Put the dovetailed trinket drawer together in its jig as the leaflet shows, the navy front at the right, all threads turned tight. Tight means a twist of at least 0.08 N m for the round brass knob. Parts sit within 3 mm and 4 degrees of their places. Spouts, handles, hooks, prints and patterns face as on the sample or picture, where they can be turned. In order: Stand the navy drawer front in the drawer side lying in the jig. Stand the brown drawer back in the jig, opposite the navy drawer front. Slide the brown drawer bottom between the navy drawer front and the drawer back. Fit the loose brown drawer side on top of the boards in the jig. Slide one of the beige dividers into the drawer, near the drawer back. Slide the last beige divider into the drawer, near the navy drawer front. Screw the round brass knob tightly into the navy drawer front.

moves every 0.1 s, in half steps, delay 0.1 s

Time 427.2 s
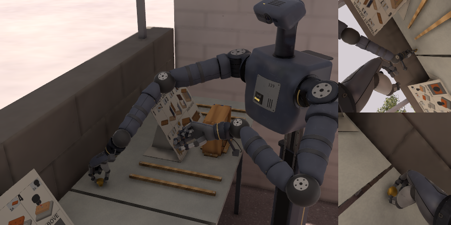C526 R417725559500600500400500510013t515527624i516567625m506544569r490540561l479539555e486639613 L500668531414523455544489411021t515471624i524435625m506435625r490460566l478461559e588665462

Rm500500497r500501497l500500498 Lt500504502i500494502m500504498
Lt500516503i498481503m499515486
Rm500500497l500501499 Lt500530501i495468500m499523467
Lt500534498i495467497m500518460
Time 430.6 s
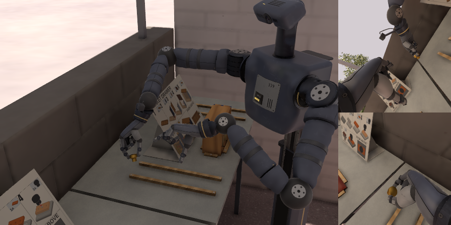C526 R456690553522584450403523496014t516527624i516567625m506545563r490543556l478542551e490623653 L490667524440577477576546454071t515512623i515395624m506457574r490460566l478461559e587676471

R559464494476496489500 L488496489530488493500
R558464496476496489500 L487498488530488493500
R558466496476496489500 L486498489533488492500
R559466494476498489500 L487498490533488492500
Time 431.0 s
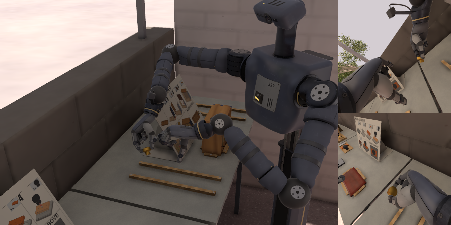C526 R472681551530569434405529487014t516527624i516567625m506545563r490543556l478542551e495624664 L486667521447585494583550476071t515512623i515395624m506457574r490460566l478461559e586679474

R556468495478498489500 L488498489529488494500
R539476494485496494500 L492498491521490496500
R522488497492498497500 L495498496512494497500
R508494499497500498500
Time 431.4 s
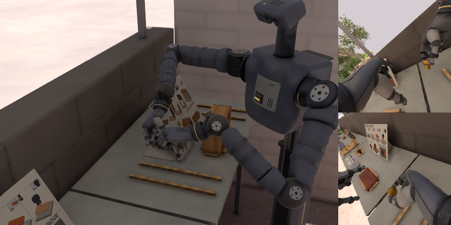C526 R481675550534560427407532483014t516527624i516567625m506545563r490543556l478542551e498625668 L485667520450587505586550491071t515512623i515395624m506457574r490460566l478461559e585680477

hold
hold
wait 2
B499500499
B497500495
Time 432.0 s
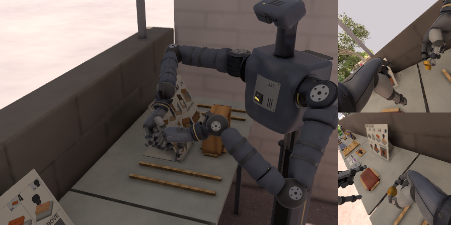C526 R481675550535559427407533482014t516527624i516567625m506545563r490543556l478542551e498625668 L485667520450587505586550491071t515512623i515395624m506457574r490460566l478461559e585680477

B492500486
B487500476
B481500469
B476501462
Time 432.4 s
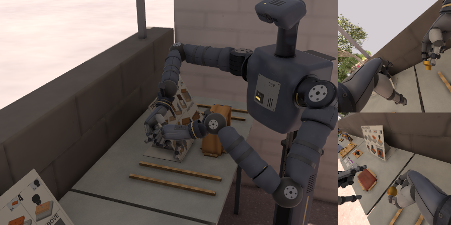C526 R482675561529559425406533489014t516527624i516567625m506545563r490543556l478542551e511625680 L484667531451587509586550485071t515512623i515395624m506457574r490460566l478461559e581680482

R504498505499500502500 L503498502 B472501455
L503498502 B469501450
B466501444
B464501437
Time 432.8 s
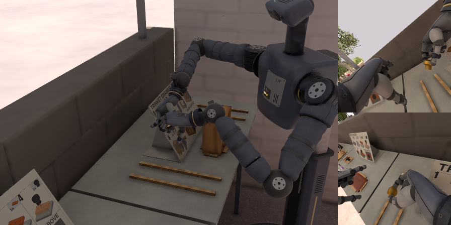C526 R491675585518559421405532503014t516527624i516567625m506545563r490543556l478542551e534625697 L488667555453587516582550473071t515512623i515395624m506457574r490460566l478461559e578680491

B462501431
L502498501500502500500 B461502428
B461502426
B461502427
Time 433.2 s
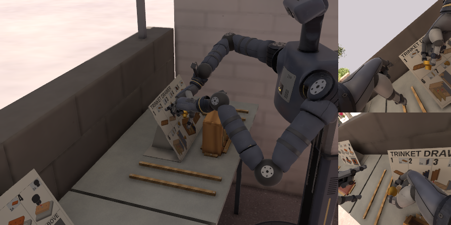C526 R511675618500559419408532524014t516527624i516567625m506545563r490543556l478542551e578625717 L502667589458587526574550455071t515512623i515395624m506457574r490460566l478461559e574680506

B462502429
B465502432
B467501437
B470501443
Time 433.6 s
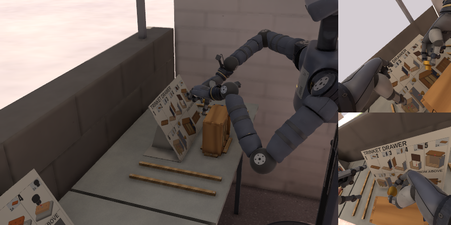C526 R538675646481559421416532544014t516527624i516567625m506545563r490543556l478542551e625625727 L522667620465587535562550439071t515512623i515395624m506457574r490460566l478461559e574680523

B474501449
B478501457
L497502498 B483500467
B488500477
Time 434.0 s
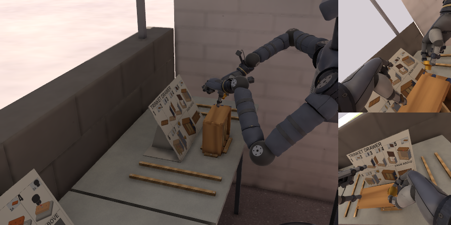C526 R561675661469559425424532557014t516527624i516567625m506545563r490543556l478542551e660625727 L541666638471587540551550430071t515512623i515395624m506457574r490460566l478461559e576680534

L495502496 B494500485
R494502495 L495502496
R494502498 L496502499500498500500
hold
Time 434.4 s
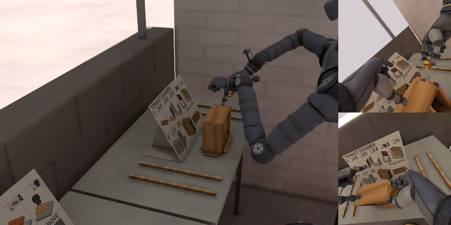C526 R567675664466559427427532560014t516527624i516567625m506545563r490543556l478542551e669625727 L546667642473587542548550428071t515512623i515395624m506457574r490460566l478461559e577680537

R502498501
L504498498
hold
hold
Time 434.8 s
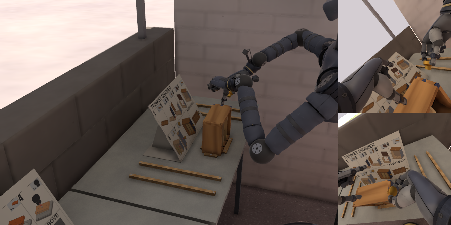C526 R567675665465559427427532560014t516527624i516567625m506545563r490543556l478542551e669625727 L546667643472587541548550428071t515512623i515395624m506457574r490460566l478461559e577680537

hold
hold
hold
hold
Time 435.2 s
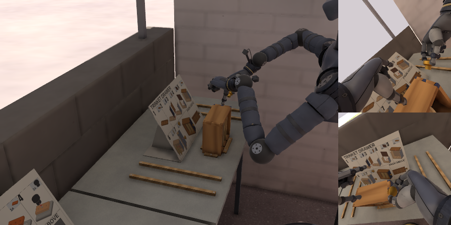C526 R567675665465559427427532560014t516527624i516567625m506545563r490543556l478542551e669625727 L546667643472587541548550428071t515512623i515395624m506457574r490460566l478461559e577680537

hold
hold
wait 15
R491516526486500499500 L500510500t500494502i500502501
R483534550471500496500 L502518501t500484502i500510502
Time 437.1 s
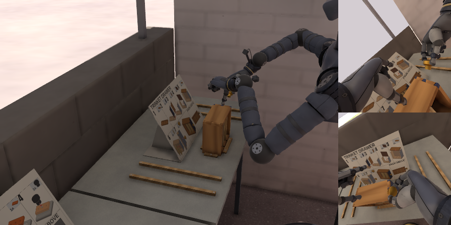C526 R566675665466558426427533560014t516527624i516567625m506545563r490543556l478542551e670625727 L546667643472587541548550428071t515512623i515395624m506457574r490460566l478461559e577681537

R482540554468500499500 L502520501t500484501i500511501
R482540547470500503500e501526498 L502518501i500513501
R486544532474500505500e502544497 L500518500t500491499i500511499
R490548513477498510500 L501518498t499487500i499511500
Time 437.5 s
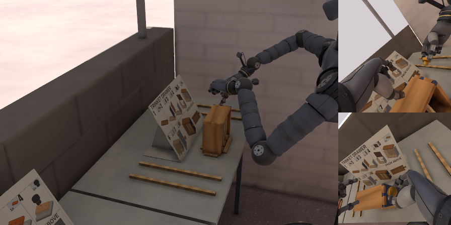C526 R563682675466541416427545551014t516527624i516567625m506545563r490543556l478542551e670628727 L546671643472587541548550428049t516496625i515407626m506457574r490460566l478461559e579682536

R495552504479498514500 L501516498t500485500i500511500
R496556495482498517500 L502516501500498500500t500488500i500513500
R500558487484496518500 L502516501t500491500i500512500
R502562481483496520500 L502516501t500492500i500512500
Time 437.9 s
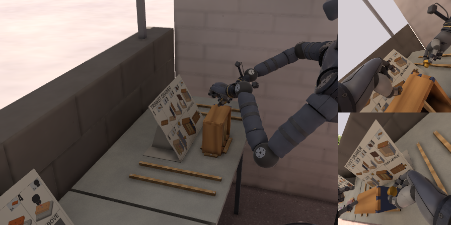C526 R561693676464524410422546543014t516527624i516567625m506545563r490543556l478542551e672645724 L546675643472587541549550428027t515481624i515422626m506457574r490460566l478461559e581684535

R500568477482496524500 L501518498t500495500i500504500
R501570476481498526500 L501520498t500497499i500506499r500500499
R502552484487500518500 L500514500t500498500i500504500r500499500
R502530491493500510500e504550461 L500508500t500497499i500505499
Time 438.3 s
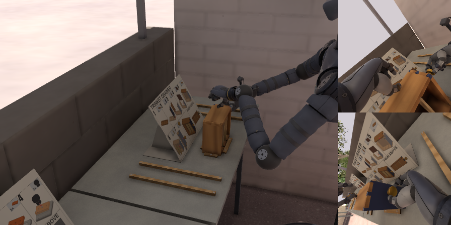C526 R561707672465505407414537534014t516527624i516567625m506545563r490543556l478542551e674671711 L547679643472587541549550428015t515474624i515431625m506457574r490460566l478461559e583685534

Lt500490498i501510498m500500498r500500498l501499498
R501504498 Lt500499500i500502500m500499500r500501500l501500500
Lt501495499i501506499m500500499r500500499l500499499
Lt500504501i499496501m500500502r500500501l500500502
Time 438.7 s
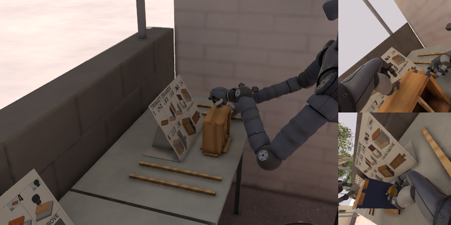C526 R561711671464500407412534533014t516527624i516567625m506545563r490543556l478542551e675677706 L547680643472587541549550428006t515469623i516439625m506457573r490460565l479461558e583686534

L500502500t500502501m500500501r500500501l500500501
L500510500
L500522500
L501526498
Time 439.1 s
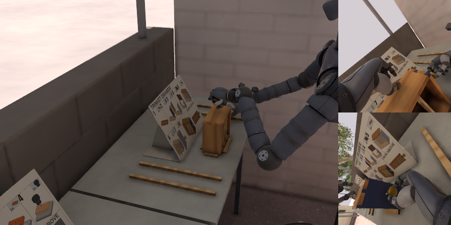C526 R561711671465500407412535533014t516527624i516567625m506545563r490543556l478542551e675677706 L547681643472587541549550428009t515471624i515436625m506457574r490460566l479461559e584686534

L503522500
L500514500
L499510502500500500500t500503501
Lt500505501
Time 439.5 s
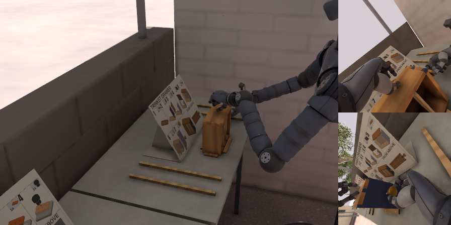C526 R561711670465500406412534533014t516527624i516567625m506545563r490543556l478542551e675677706 L547684643472587541549550428006t515467623i515436625m506456574r490460566l479461559e585688533

Lt500506501
Lt500507501
Lt500508502
hold
Lt501509502
Lt501510502
hold
Lt501511502
R498500499
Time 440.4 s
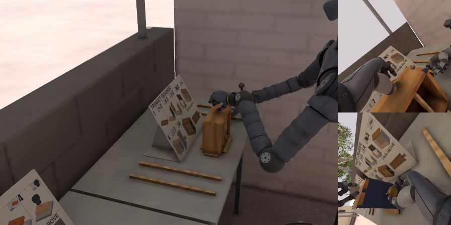C526 R561711670465500406412534533014t516527624i516567625m506545563r490543556l478542551e675677706 L547684643472586542548550429007t515468623i515436625m506456574r490460566l479461559e585688533

R498500493 Lt500512502
R496500489500502500500e503508492 Lt500512503
R497500490e503512490 Lt500513503
R498500493e502510491
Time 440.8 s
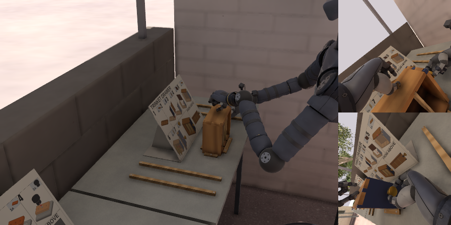C526 R561711669464500407413534534014t516527624i516567625m506545563r490543556l478542551e675678705 L547684643472586542548551429007t515469624i515436625m506456574r490460566l479461559e585688533

R496500495e500508493 Lt500514502
R496500495e500508493
R496500495e500506493
R498500493e499506494 Lt501515502
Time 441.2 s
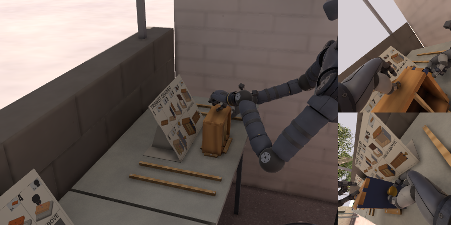C526 R560711667464500407413534534014t516527624i516567625m506545563r490543556l478542551e675680703 L547684643471586542548551429008t515469624i515436625m506456574r490460566l479461559e585687533

R498500493
R496500495
L500514500
Lt500516501
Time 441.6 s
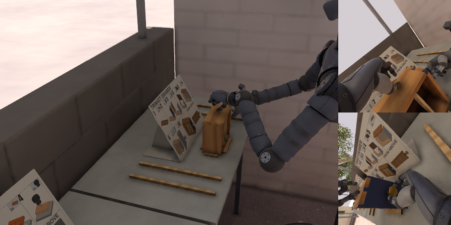C526 R560711666464500407413534534014t516527624i516567625m506545563r490543556l478542551e675681703 L547684643471586542548551429008t515469624i515436625m506456574r490460566l479461559e585688533

hold
R499500502
Rt501513497i501487497 Lt500516502
Rt501510498i501490498 Lt500516502
R498500499t501508498i501492498
R498500496 Lt500517502
R496500495495500486500 Lt500517503
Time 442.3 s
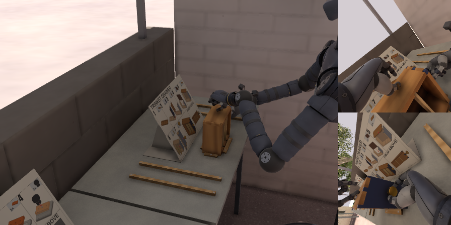C526 R560711666464500407413534534015t516527624i516568625m506545563r490543556l478542551e675681703 L547684643471586542548551429009t515470624i515436625m506456574r490460566l479461559e585688533

R496500495486498465500
R496500495478498446500t501511498i500490498 Lt500517503
R496500495471500428500t502513497i501488497
R498500496470500420500t502516496i502485496 Lt501517502
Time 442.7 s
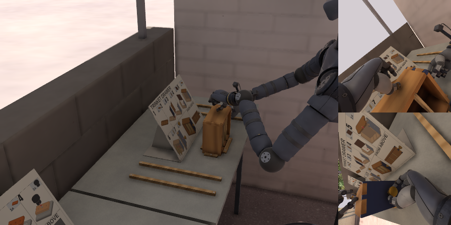C526 R559710666464499407427563527015t515527624i515568625m506545563r490543556l478542551e671672710 L547684643471586542548551429009t514471625i515436625m506456574r490460566l479461559e585688533

R500500497473500420500t503518495i503482495
R500500500480500437500t503519494i503480494e452448517
R501500506490500470500
R502500507
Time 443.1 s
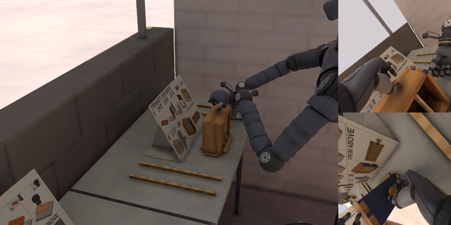C526 R560710666463500407467594513014t516528624i515567625m506545563r490543556l478542551e660657718 L547684643471586542548551429009t515470625i515436625m506456574r490460566l479461559e585688533

Rt501513497i502486497 Lt500518501
Rt501515496i502484496
Rt501517495i503482494
Rt501519494i503480493
Rt500510498i501490498
R499500502501500498500t500500501i499500500 Lt499518502
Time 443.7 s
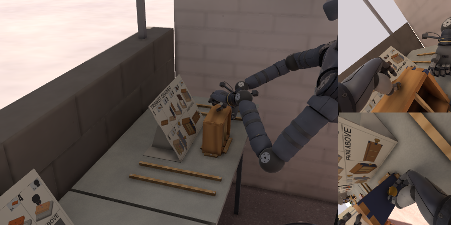C526 R560711666464500407468594512014t516527624i516567625m506545563r490543556l478542551e659656718 L547684643471586542548551429009t516471624i515436625m506456574r490460566l479461559e585688533

R498498499t500498500i500502500
R500496497t500497500i500503500 Lt499519502
R501490496t500496499i500503500
R504484495t500492500i500507500m500499503r500499502l500499501
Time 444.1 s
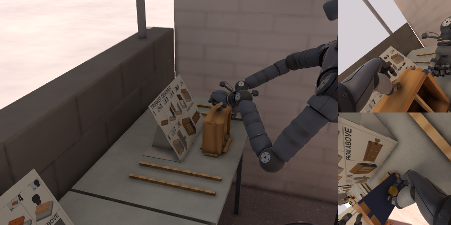C526 R560710666463501407469594513019t516525624i515572626m506545563r490543556l478542551e659656718 L547684643471586542548551429010t515471624i515436625m506456574r490460566l479461559e585688533

R510484493t500492500i501507500m500499507r500500504l501498505
R517492490i501504499m500498507r500499504l500499504 Lt500518502
R520494490m500499507r500498506l501498504
R517490490i500497499m500500505r500498505l500499504
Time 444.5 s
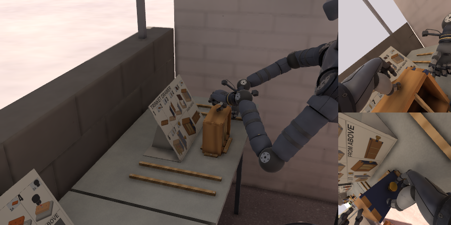C526 R563708665464501407469594513031t515517624i516583625m506543569r490542560l478540554e661654719 L547684643471586542548551429010t515471624i515436625m506456574r490460566l479461559e585688533

R515486494i500495500r500500503l501499504
R511480496i500493500m500501502r500500502
R504476498i500491500r500500502
R494472501i501490500l500500501 Lt500517502
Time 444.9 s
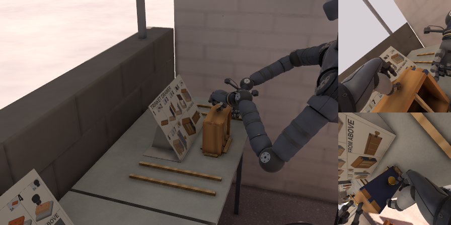C526 R566704663464501407469594513033t515516624i514583625m506544574r490541564l479539559e665652721 L547684643471586542548551429010t515471624i515436625m506456574r490460566l479461559e585688533

R488474503i502492500r500499501
R481480506i503494500
R476488509i502498501
R474496508i501501501
